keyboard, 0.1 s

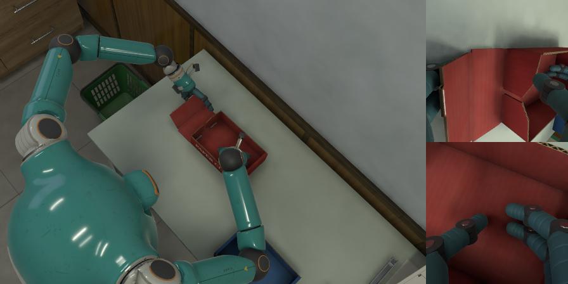R 147 1376 564, 14 88 45, 94 2 -34, 20, tips 0 -19 146, 12 17 147, -12 18 146. L 32 1351 738, 58 74 -35, 52 -67 -53, 79, tips 0 49 145, 12 -48 147, -12 -48 147. Base. Camera 1401, 5 91 40, 100 -5 0

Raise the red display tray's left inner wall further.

R> z4 L> d2 r11 s3 k1 l1 x1
